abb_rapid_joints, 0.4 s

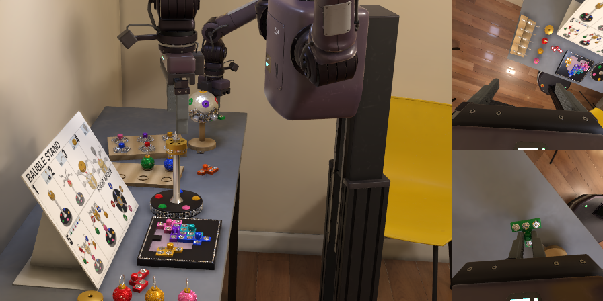R joints 78 117 -110 90 -59 5 30, 158 -646 74, 0 -1 -100, -57 82 -1, 14. L joints -12 142 8 85 -85 51 97, 432 462 456, 0 0 -100, 0 -100 0, 110. Torso joints 784. Base. Camera 603 1719 899, -19 -91 -37, -98 20 2
T_ROB_R: MoveAbsJ [78.2,116.7,-110.3,90.5,-58.8,4.6,29.8], vmax, fine, tool0;
T_ROB_R: g_MoveTo 14.5;
T_ROB_L: MoveAbsJ [-11.6,141.9,7.5,85.4,-84.6,51.1,97.3], vmax, fine, tool0;
T_ROB_L: g_MoveTo 110.0;
Set_torso [784.2];
Set_base [0.0,0.0,0.0];

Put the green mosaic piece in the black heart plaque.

T_ROB_R: MoveAbsJ [69.0,105.8,-95.6,76.6,-65.9,11.2,-7.2], vmax, fine, tool0;
T_ROB_R: g_MoveTo 0.0;
T_ROB_L: MoveAbsJ [-11.7,141.9,7.5,85.4,-84.6,51.2,97.3], vmax, fine, tool0;
Set_base [0.0,0.1,0.0];
